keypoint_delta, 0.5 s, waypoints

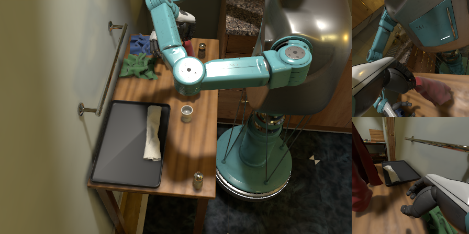R -52 975 1079, 36 82 -45, -77 -1 -64, 30, tips 15 24 124, 21 69 125, 4 69 125. L 36 780 944, 0 100 0, -77 1 -64, 0, tips 15 -44 123, 21 -56 125, 4 -54 124. Base. Camera 1107, 0 81 59, 100 0 0

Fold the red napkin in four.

R494497464508501519525502514t500502500i500498500m500499500 L500500500t501493498i499508497m500502499
